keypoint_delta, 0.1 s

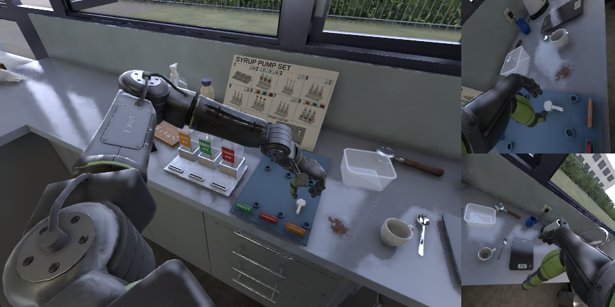R 490 205 208, 0 100 0, 74 0 67, 96, tips 15 -12 123, 21 106 124, 4 106 125, -13 107 122, -28 104 102. L 209 509 414, 0 100 1, -98 1 -22, 38, tips 15 -20 124, 24 -73 125, 7 -74 125, -10 -40 66, -21 -39 59. Base. Head 48 41. Camera 577, 0 66 76, 100 0 0

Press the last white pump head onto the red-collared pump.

R500500500500500500500500500 L499507500496501500505501502t500500500r500500499l500500500 B500500500
